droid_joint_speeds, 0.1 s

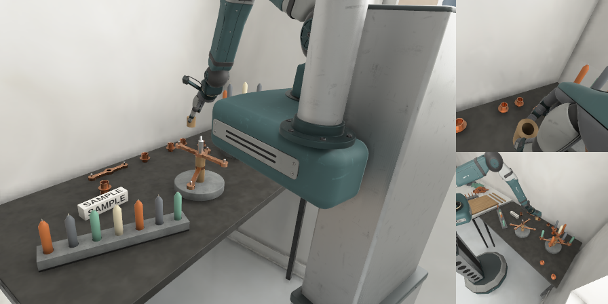R joints 13 59 94 -17 36, 700 -110 980, 27 31 -91, 75 -66 0, 16, tips 15 25 124, 15 67 125, 6 44 63. Torso joints 841. Base. Camera -275 479 1342, 72 -57 -40, -60 -80 7

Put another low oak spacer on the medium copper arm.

[-0.02, -0.47, 0.85, -0.41, -0.01, 0.99, 0.000, 0.000, 0.000, 0.000, 0.000, 0.000, 0.000, 0.000, 0.000, 0.000, 0.000, 0.000, 0.00]
